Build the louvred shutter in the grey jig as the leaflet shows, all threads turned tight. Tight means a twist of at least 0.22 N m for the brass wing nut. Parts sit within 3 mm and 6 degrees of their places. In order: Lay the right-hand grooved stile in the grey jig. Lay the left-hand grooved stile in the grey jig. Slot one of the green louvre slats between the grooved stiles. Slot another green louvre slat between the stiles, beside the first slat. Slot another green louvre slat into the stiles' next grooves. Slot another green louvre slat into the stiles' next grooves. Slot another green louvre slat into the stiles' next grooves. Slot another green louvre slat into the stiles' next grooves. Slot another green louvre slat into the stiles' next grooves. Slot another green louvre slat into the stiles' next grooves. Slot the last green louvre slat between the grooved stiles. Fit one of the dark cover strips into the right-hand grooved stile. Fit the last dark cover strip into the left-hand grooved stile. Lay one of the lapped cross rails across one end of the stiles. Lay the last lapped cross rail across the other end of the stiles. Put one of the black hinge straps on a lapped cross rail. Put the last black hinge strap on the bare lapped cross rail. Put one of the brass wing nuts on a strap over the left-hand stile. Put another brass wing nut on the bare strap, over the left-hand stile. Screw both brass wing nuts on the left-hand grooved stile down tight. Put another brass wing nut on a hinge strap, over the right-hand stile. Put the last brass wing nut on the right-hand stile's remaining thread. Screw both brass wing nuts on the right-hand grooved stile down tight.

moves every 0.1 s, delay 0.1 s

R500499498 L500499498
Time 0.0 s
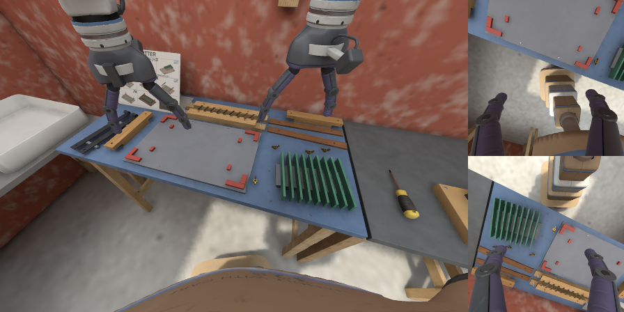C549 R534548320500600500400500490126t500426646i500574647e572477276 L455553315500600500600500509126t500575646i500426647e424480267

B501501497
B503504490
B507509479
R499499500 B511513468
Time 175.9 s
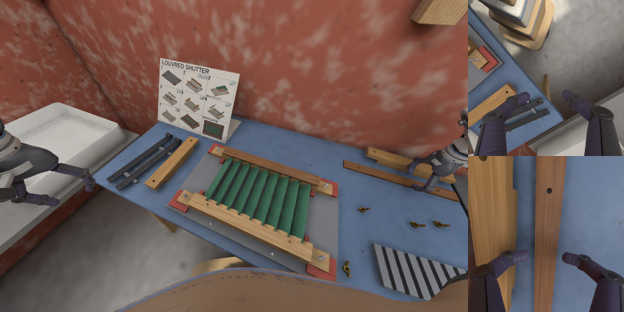C549 R664627326503600506459506409049t500467633i500532631e623543285 L403584291500600500414500449053t500535646i500465646e371503250

R484505507t500500498
R492509502501500500500t500506498i500494500
R496509499t500502498i500498499
R498506498t500506497i500490496
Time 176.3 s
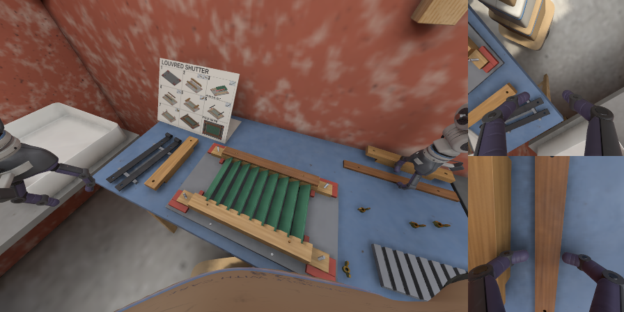C549 R659630329504600508458508409048t500467632i500531631e625543282 L403584291500600500414500449053t500535646i500465646e371503249

Rt500510494i500483492
Rt500515493i500478490
Rt500512495i500482493
Rt500515495i500480492
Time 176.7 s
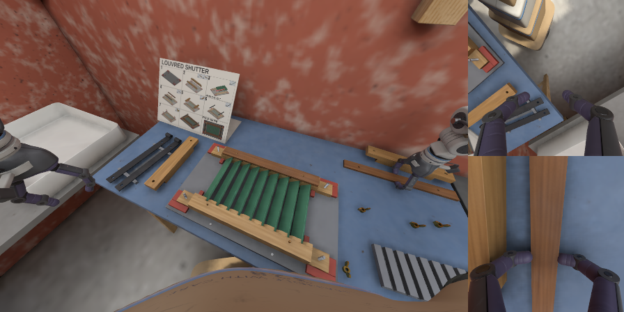C549 R659632329503600508459508409035t500472629i500524628e625545282 L403584291500600500414500449053t500535646i500465646e371503249

hold
Rt500516494i500479490
R499496498
R499480499
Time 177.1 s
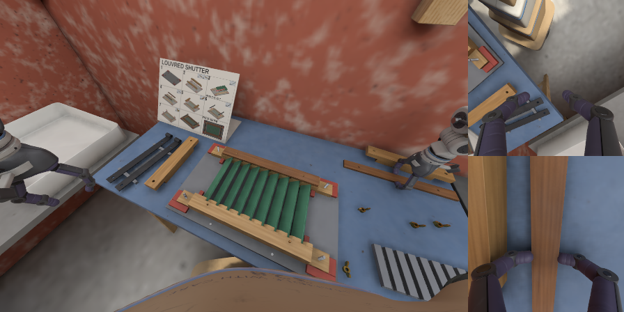C549 R659632329503600508459508409034t500474630i500524629e625544282 L403584291500600500414500449053t500535646i500465646e371503249

R499463499
R498457498t500513494i500479490
R498462497i500480491
R498473498t500512494i500481491
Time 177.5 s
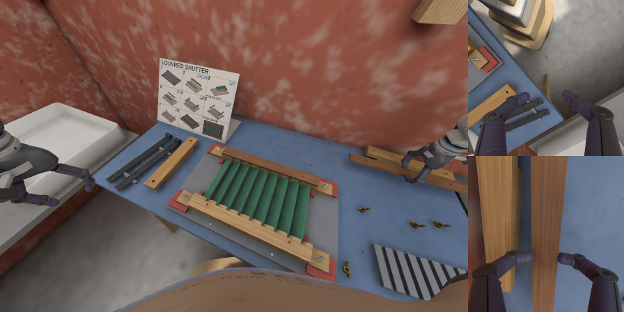C549 R659617329503600508459509409034t500474630i500524630e627536280 L403584291500600500414500449053t500535646i500465646e371503249

R499484499i500482491e497489503
R498493499e498494502
R498496498t500511495i500483492
hold
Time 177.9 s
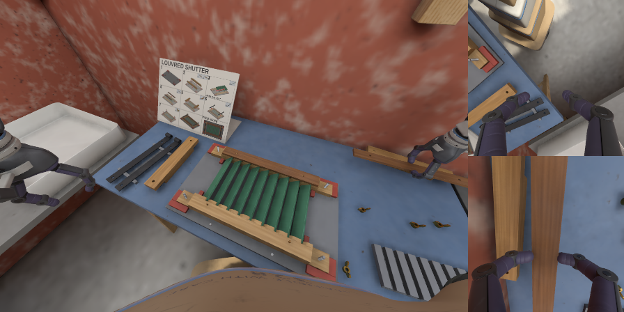C549 R658613329503600508459508409034t500474630i500524630e627533280 L403584291500600500414500449053t500535646i500465646e371503249

hold
B500501499
Ri500484492 B498508491
B496522475
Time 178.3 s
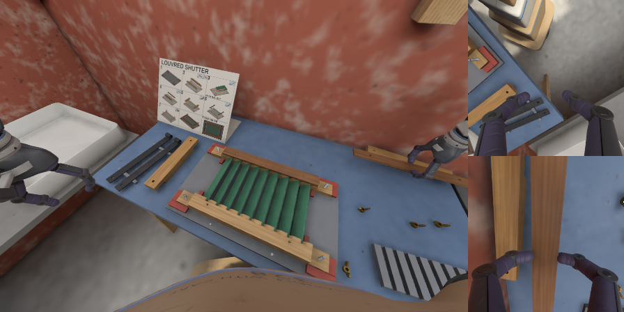C550 R658614329503600508459508409034t500473631i500524630e626533279 L403584291500600500414500449053t500535646i500465646e370503249

B494537458
Ri500484493 B492548446
B491553440
B492552440
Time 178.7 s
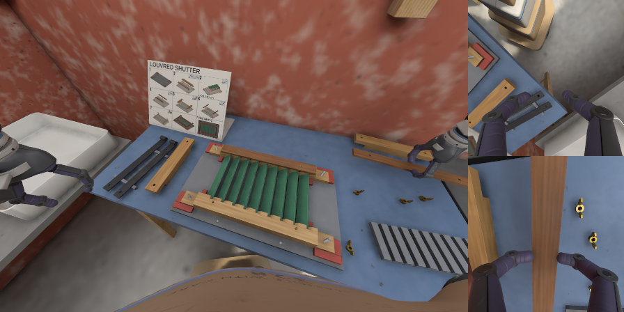C549 R658613329504600508459509409034t500473631i500523629e628533280 L402584291500600500414500449053t500535646i500465646e370503249

B493545447
B494536459
B496520478
hold
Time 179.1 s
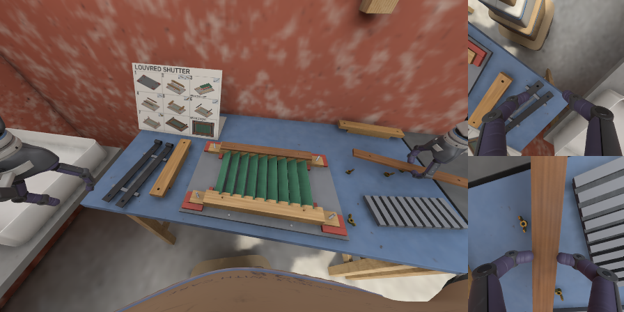C549 R659613329504600508459509409034t500473631i500523629e629533280 L403585291500600500414500449053t500535646i500465646e372503250

hold
hold
hold
hold
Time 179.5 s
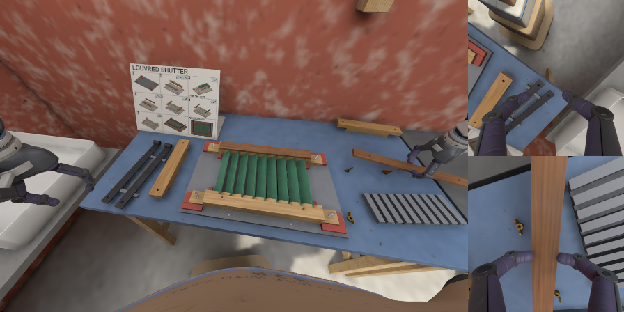C550 R658614329503600508459508409034t500473631i500523629e627533280 L403584291500600500414500449053t500535646i500465646e370503249

hold
hold
hold
R486498496500491500500
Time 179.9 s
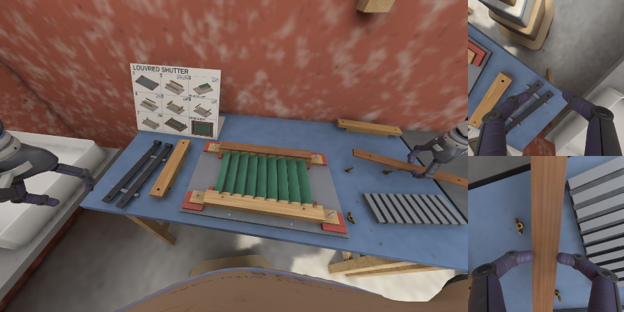C549 R658613329503600508459508409034t500473631i500523629e627533280 L403584291500600500414500449053t500535646i500465646e371503249

R472497493500481500500
R462496490500474500500e516495474
R460497489499472500500e510497483
R457498489499470501500e506499488
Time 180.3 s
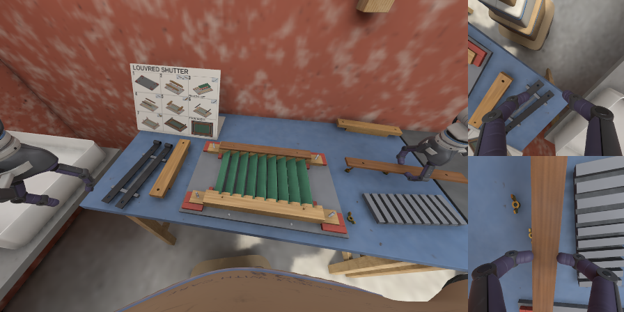C549 R645613326502600508490508401034t500473631i500523629e633532270 L403584291500600500414500449053t500535646i500465646e371503249

R458498490499470501500e504500492
R459498490499470501500e502498495
R458498490499470500500e500496499
R458498490499470500500e498495503
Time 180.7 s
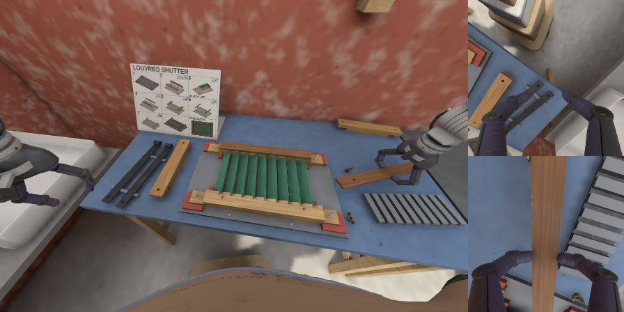C549 R628613322499600506532507405034t500473631i500523629e635531267 L403584291500600500414500449053t500535646i500465646e371503249

R458497490499471500500e497494505
R458498490498471501500
R459498490499471501500
R458498490499470500500
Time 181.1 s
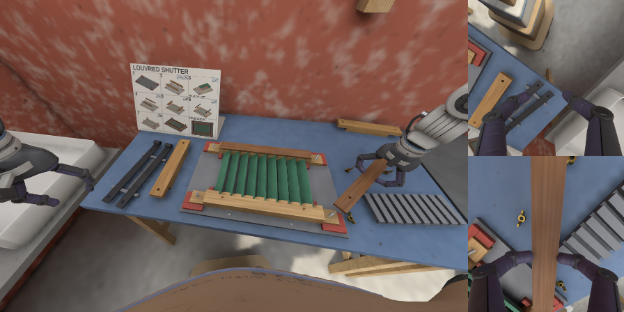C549 R614613319497600504564505423034t500473631i500523629e634530268 L403584291500600500414500449053t500535646i500465646e371503249

R458498490499470500500
R458498490499471500500
R459498490499471500500
R459498490500471500500e484486520
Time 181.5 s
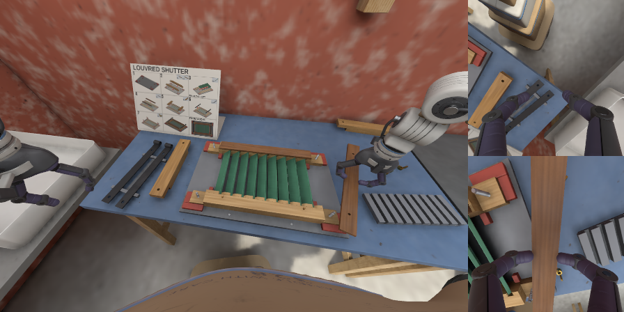C549 R594613315497600502592503462033t500473631i500523629e630528276 L403584291500600500414500449053t500535646i500465646e371503249

R459498490500471500500e480483522
R460497490500471499500e478488524
R459498490499471499500e476494526
R458498490500470500500e473493525
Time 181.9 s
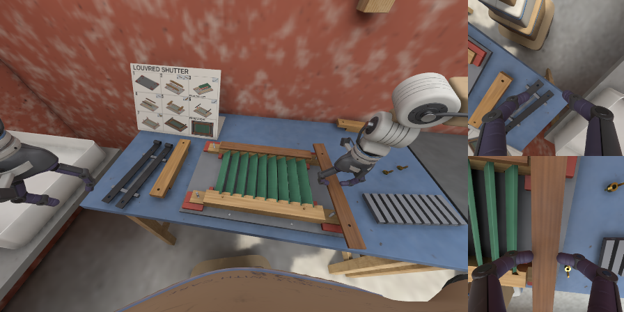C549 R578613311498600500600502503033t500473631i500523629e621523286 L403585291500600500414500449053t500535646i500465646e371503249

R459498490500471500500
R459498490500471500500
R460498490500471500500
R460498490500471500500
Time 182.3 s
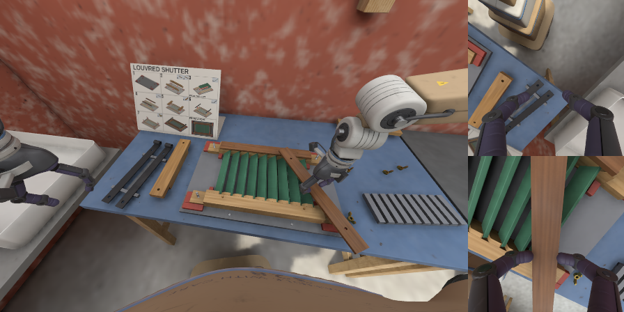C549 R563612308499600500592501539033t500473631i500523629e611520293 L403584291500600500414500449053t500535646i500465646e371503249

R459498490500471500500
R459498489500471500500
R460498489501471500500e458495514
R460499489501470500500e457496512
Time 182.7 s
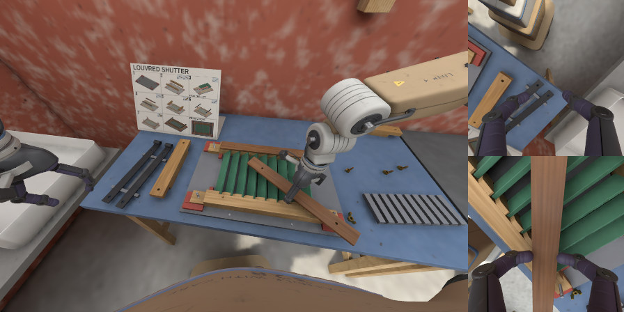C549 R546612304500600500569500573034t500473631i500523629e596519301 L403584291500600500414500449053t500535646i500465646e371503249

R459498490501470500500e455496509
R459498490500471500500e456496506
R462499491501473500500e460498504
R471501492501479501500
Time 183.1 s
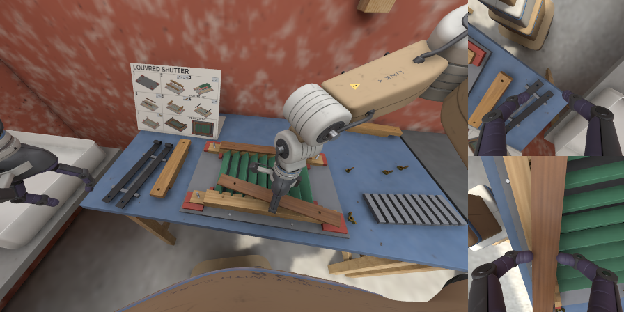C549 R527612300501600501528499596034t500473631i500523629e573517306 L403584291500600500414500449053t500535646i500465646e372503249

R484503495500487501500
R494504498500494501500
R499503499
hold
